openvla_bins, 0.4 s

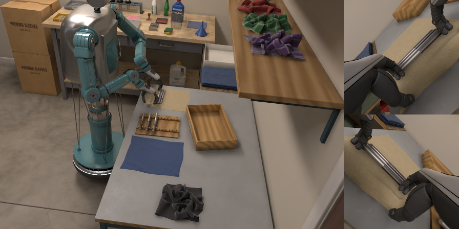R -149 -87 2027, -4 80 60, 100 7 -3, 50, tips 15 14 124, 21 79 126, 4 79 125. L -126 -189 2166, -5 80 59, -98 -15 13, 50, tips 15 -14 124, 21 -79 126, 3 -79 125. Base. Camera 1960, 6 -80 -59

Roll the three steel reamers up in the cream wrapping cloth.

129 128 128 128 128 128 85 128 136 128 128 119 128 128 119 128 129 128 127 128 128 128 86 128 120 128 128 137 128 128 136 129 128 128 128
